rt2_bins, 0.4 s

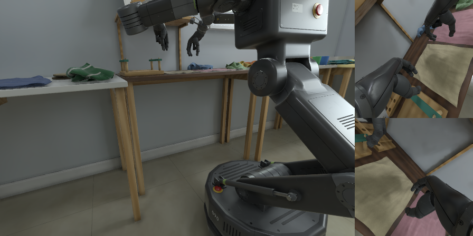R 577 44 894, 0 0 -100, 98 22 0, 49, tips 15 12 125, 23 76 125, 6 75 126, -10 40 66, -21 39 60. L 567 249 930, 0 0 -100, -83 56 0, 35, tips 15 -22 125, 24 -72 126, 6 -72 125, -10 -40 66, -21 -40 59. Base. Camera -452 625 848, 87 -38 -32, -41 -91 -3

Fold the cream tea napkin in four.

0 131 128 108 128 128 128 172 128 133 128 128 125 128 128 124 127 128 128 128 128 128 128 133 122 118 127 128 166 161 128 128 128 128 128 128 128 128 128 128 128 128 128 128 128 128 128 128
